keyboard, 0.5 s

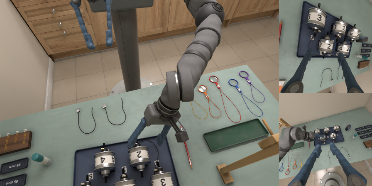R -119 288 357, 13 72 -69, -99 3 -16, 32. L -2 568 175, -36 88 -29, -89 -42 -16, 96. Camera 685, -4 83 55, 100 4 0

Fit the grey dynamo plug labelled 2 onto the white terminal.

L> d3 r6 w2
